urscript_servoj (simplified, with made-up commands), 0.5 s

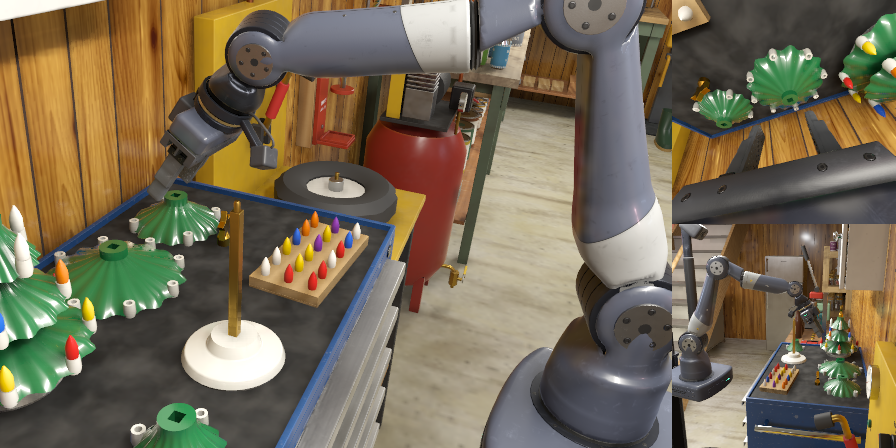R joints -21 28 73 -9 48 17, 618 182 176, 54 7 -84, -13 99 0, 55. Torso joints 524. Base. Camera 89 762 529, 40 -79 -46, -87 -49 9
servoj([-0.3598, 0.4852, 1.2691, -0.1621, 0.8336, 0.3000])
rq_move(128)
set_torso([0.524])
set_base([0.000, 0.000, 0.0000])

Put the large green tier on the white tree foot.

servoj([-0.3653, 0.6595, 1.3371, -0.4048, 0.4181, 0.5574])
set_base([0.000, 0.000, -0.0001])
